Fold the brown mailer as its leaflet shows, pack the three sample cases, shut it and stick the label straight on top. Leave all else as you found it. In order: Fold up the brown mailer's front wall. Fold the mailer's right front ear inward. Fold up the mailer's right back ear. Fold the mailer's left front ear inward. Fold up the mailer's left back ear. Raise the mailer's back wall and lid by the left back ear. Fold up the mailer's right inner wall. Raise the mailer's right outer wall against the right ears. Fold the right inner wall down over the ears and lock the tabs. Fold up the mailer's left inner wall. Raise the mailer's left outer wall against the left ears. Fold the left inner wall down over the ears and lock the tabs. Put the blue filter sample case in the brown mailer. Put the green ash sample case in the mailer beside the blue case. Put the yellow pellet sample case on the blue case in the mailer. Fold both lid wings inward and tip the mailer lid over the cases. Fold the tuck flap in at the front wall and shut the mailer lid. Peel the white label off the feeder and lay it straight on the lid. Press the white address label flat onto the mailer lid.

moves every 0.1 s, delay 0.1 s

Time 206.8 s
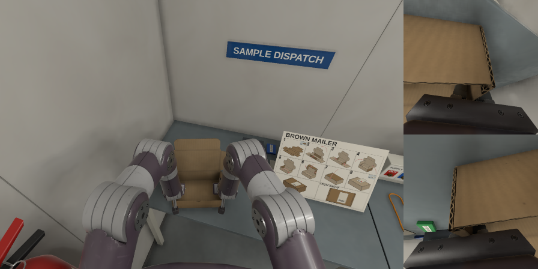C544 R521714379499583556400500498014e526599331 L464712379489581557401487498019e468598331

L498502500501499502500
L498502500
L498502500500500502500
hold
hold
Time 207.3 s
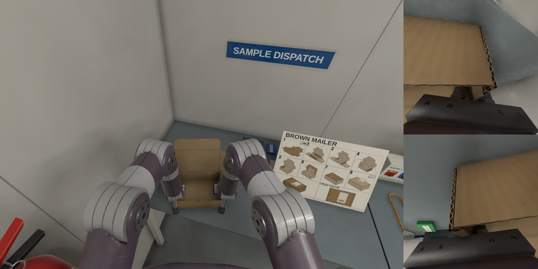C544 R521714379499583556400500498014e526599332 L464712379487581557401486498020e468598331

L499502500500499498500
L500502500500499496500
L501502500500500496500
L501502500501500497500
L501504500
